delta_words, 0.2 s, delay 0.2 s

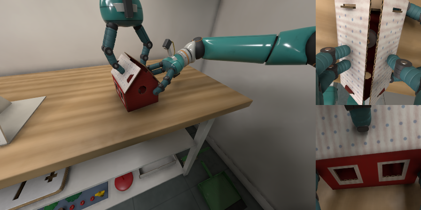R -38 164 324, -80 34 -50, -51 8 86, 126, tips 0 -74 146, 12 74 146, -12 74 146. L -74 97 303, 1 100 -1, 85 0 53, 50, tips 0 35 146, 12 -33 146, -12 -33 147. Base. Head -32 39. Camera 206, 0 63 78, 100 0 0

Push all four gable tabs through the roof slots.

R right 0 tipaway 0 close 10t500507502i500494502m500493502 L down 10 tipaway 0 close 1t500499500i500500501m500501501 B500500500
